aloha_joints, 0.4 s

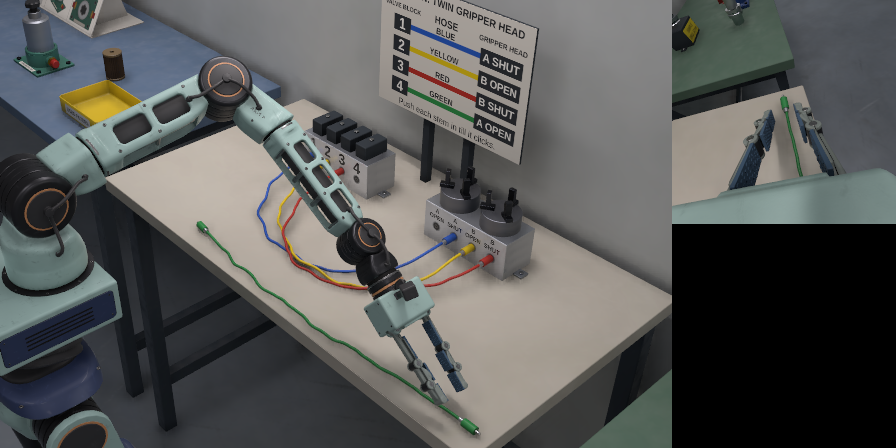R joints 1 73 -50 93 -16 7 -89, 458 -520 58, 0 -77 -63, -100 0 1, 36. Torso joints 440. Base. Camera -407 -1231 1156, 54 62 -57, 75 -66 0
[0.023, 1.275, -0.866, 1.615, -0.273, 0.130, -1.548, 0.26, 0.440, 0.000, 0.000, 0.000]

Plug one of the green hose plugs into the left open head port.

[0.059, 1.299, -0.856, 1.574, -0.276, 0.128, -1.549, 0.26, 0.440, 0.000, 0.000, 0.000]
